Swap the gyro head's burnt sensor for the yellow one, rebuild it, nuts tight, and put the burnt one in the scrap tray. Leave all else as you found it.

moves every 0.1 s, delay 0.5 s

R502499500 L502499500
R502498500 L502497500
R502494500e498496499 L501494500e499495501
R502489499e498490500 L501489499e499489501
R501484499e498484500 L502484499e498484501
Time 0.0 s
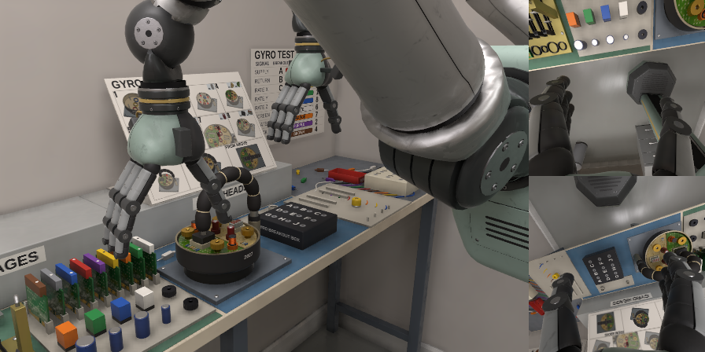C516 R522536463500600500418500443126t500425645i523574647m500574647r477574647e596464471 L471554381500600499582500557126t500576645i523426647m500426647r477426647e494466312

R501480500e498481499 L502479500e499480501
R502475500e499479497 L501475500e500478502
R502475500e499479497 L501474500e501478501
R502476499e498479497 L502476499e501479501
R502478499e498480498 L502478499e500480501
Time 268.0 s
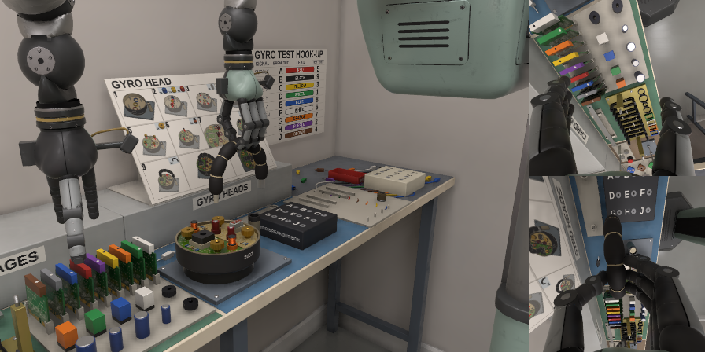C516 R487545474500600500575500434020t500480644i523518646m500518647r477518646e542445518 L434560395500600500536500407126t500575645i523427647m500426647r477426647e446458329

hold
R502499500
hold
hold
R501499500
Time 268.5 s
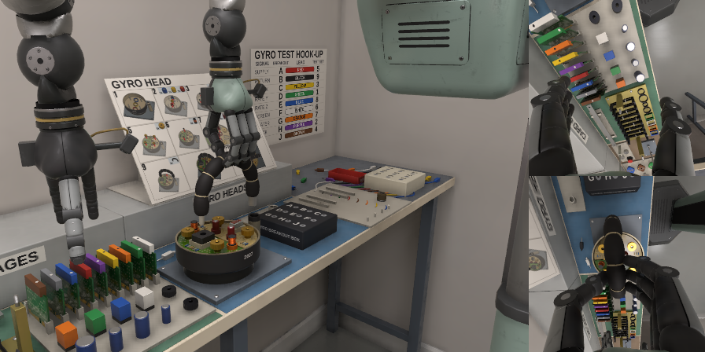C516 R483548454500600500575500434020t500480644i523518646m500518647r477518646e529448504 L434560395500600500536500407126t500575645i523427647m500426647r477426647e446458329

R502502500t500529486m500483493
R503507501500501500500
R503509500
R502509500
R502508500
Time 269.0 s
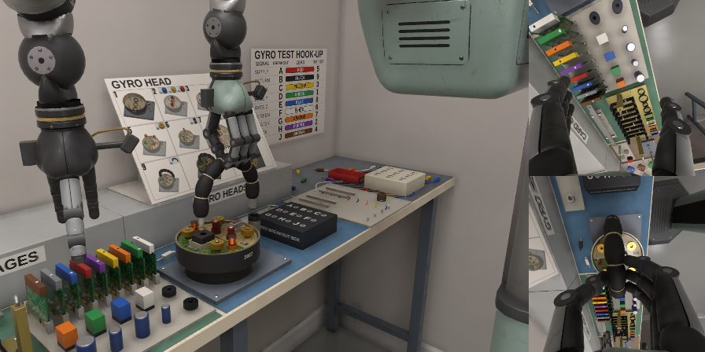C516 R483548454500600500575500434020t500480644i523518646m500518647r477518646e529448504 L434560395500600500536500407126t500575645i523427647m500426647r477426647e446458329

R502508500
R502506500
hold
hold
hold
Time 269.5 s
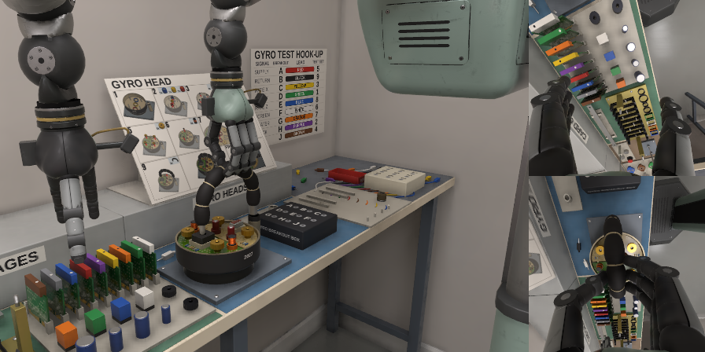C516 R483552454500600500574500433020t500480644i523518646m500518647r477518646e528451504 L434560396500600500536500407126t500575645i523427647m500426647r477426647e446458329

R502502502
hold
hold
hold
R504501502
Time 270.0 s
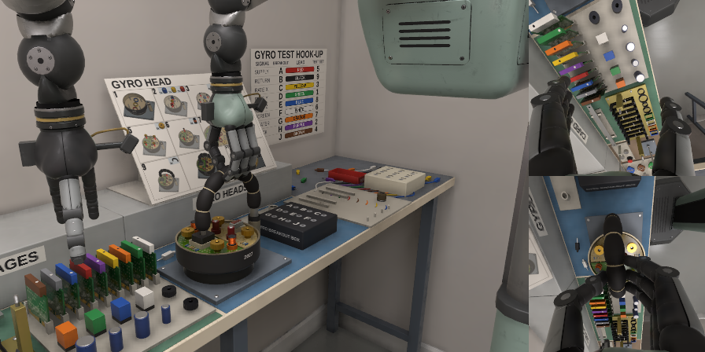C516 R483554453500600500574500433020t500480644i523518646m500518646r477518646e528452504 L434560395500600500536500407126t500575645i523427647m500426647r477426647e446458329

R504501503
R503501503
R502499502500500501500
R501499501
hold
R500499500
